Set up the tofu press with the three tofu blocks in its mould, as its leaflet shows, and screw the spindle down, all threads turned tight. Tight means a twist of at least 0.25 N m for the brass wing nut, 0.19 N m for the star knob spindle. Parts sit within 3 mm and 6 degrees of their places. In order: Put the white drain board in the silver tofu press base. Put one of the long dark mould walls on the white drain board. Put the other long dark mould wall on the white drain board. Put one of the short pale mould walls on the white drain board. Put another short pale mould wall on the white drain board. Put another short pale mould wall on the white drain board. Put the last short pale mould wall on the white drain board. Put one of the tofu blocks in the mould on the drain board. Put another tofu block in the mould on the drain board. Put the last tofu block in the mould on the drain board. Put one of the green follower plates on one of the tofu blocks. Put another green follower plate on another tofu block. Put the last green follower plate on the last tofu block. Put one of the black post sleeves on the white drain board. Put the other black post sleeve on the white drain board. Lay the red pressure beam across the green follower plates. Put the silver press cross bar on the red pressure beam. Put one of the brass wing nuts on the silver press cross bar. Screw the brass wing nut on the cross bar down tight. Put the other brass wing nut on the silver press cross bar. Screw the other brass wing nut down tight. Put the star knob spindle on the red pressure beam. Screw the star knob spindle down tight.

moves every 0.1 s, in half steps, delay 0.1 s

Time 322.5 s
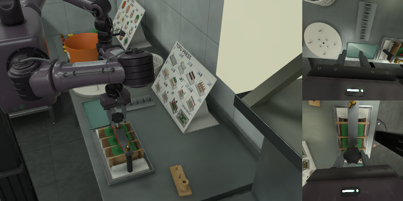C536 R461707508500600500403500475048e486609444 L442697602500600500535500406040e376603623

R500498496500606500500e500508500
R500498496500606500500e498488505
R500498496500598500511
R500498496500560500500
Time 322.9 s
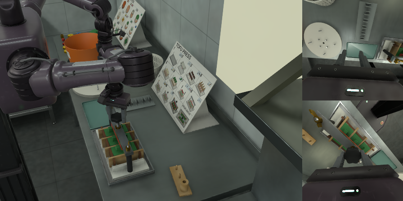C536 R461707508500600500415500553048e486610444 L442697602500600500535500406040e376603623

R500498496500520500500
hold
R498498496
hold
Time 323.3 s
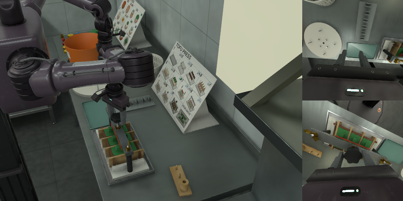C536 R461707507500600500426500567059e486610444 L442697602500600500535500406040e376603623

R496498497500492500500
R496498497500454500500
R499500498500412500500e498480508
R499500498500396500500
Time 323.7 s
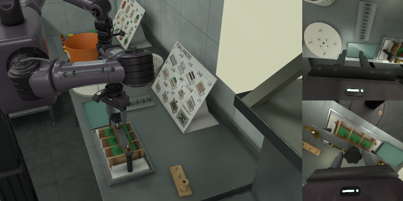C536 R461707507500600500412500547059e486608445 L442697602500600500535500406040e376603623

R498498496500392500500
R498498496500392500500e496474509
R498500496500392500500
R499498498502390499500
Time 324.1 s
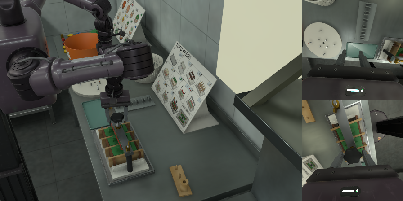C536 R461707507500600500406500467059e485603447 L442697602500600500535500406040e376603623

R499498498502390499500e494478510
R498500496500392500500
R499498498500392500500
R499498498500392500500e493476513
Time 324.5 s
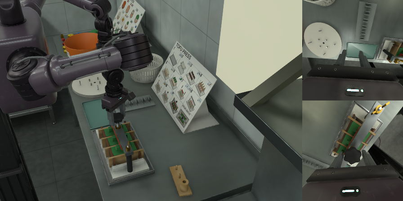C536 R461707507500600500462500408059e484598449 L442697602500600500535500406040e376603623

R498500496500392500500
R498500496500392500500e492476514
R498498496500392500500
R499498498500392500500e488472516
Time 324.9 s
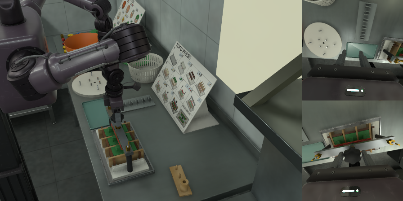C536 R461707508500600499543500410059e482592452 L442697602500600500535500406040e376603623

R499498498500392500500
R498498496500392500500e488474516
R498500496501392502500
R498500496501392502500e484474518
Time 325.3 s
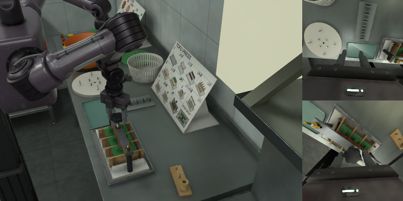C536 R461707507500600499596500471059e479587456 L442697602500600500535500406040e376603623

R501498497500394500500
R499498498502392499500e495492507
R499498498502392499500
R498500496500392500500e504506498
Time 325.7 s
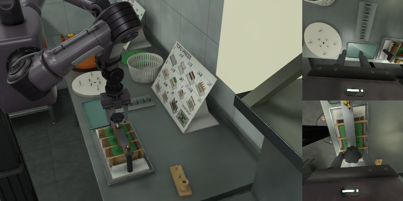C536 R461707508500600500586500551059e476583458 L442697602500600500535500406040e376603623

R498500496500392500500
R498500496500392500500e504508495
R499498498500392500500
R499498498500392500500
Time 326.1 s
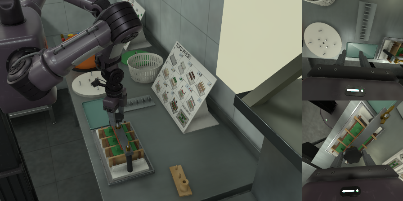C536 R461707507500600500520500598059e477583458 L442697602500600500535500406040e376603623

R499498498500400500500
R498500496500438500500
R498500496500478500500
hold
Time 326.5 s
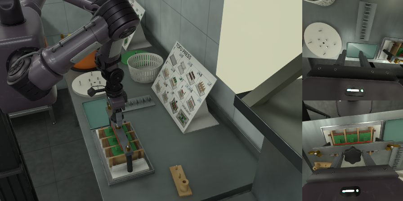C536 R461707508500600500462500593059e474580460 L442697602500600500535500406040e376603623

R501498497500502500479
hold
R498498496500500500500
hold
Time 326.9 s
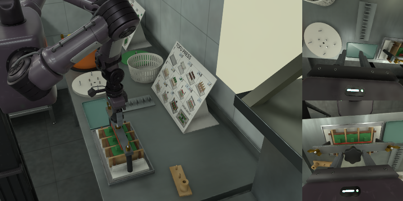C536 R461707508500600500462500593059e474580460 L442697602500600500535500406040e376603623

hold
hold
hold
hold
R498500496500546500500
